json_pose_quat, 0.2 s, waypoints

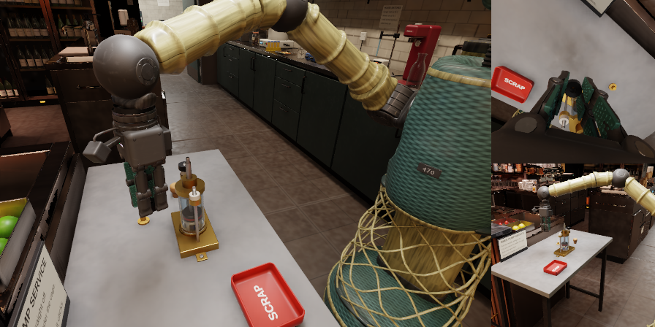R 934 -197 191, 1 -1 -100, 5 -100 1, 25. Base. Camera 1037 232 496, -53 -70 -48, -81 59 3
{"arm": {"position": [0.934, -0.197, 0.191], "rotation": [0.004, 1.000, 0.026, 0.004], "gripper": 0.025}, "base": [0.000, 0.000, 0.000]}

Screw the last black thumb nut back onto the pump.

{"arm": {"position": [0.891, -0.205, 0.209], "rotation": [0.001, 0.999, 0.034, 0.000], "gripper": 0.000}}
